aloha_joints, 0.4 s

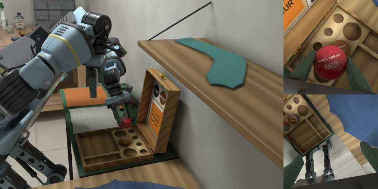R joints 170 43 -95 91 127 -115 55, 432 -249 398, 0 0 -100, 0 -100 0, 110. L joints 137 27 -101 116 -104 61 53, 503 8 118, 38 -33 -86, -67 -74 -1, 58. Torso joints 333. Base. Camera 621 -1094 799, -4 90 -44, 100 7 6
[2.396, 0.477, -1.758, 2.028, -1.816, 1.065, 0.923, 0.53, 2.961, 0.746, -1.665, 1.581, 2.221, -2.012, 0.958, 1.00, 0.333, 0.000, 0.000, 0.000]

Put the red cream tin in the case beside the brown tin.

[2.312, 0.222, -1.740, 1.740, -1.816, 1.028, 0.823, 0.48, 2.961, 0.746, -1.664, 1.583, 2.222, -2.011, 0.959, 1.00, 0.333, 0.000, 0.000, 0.000]
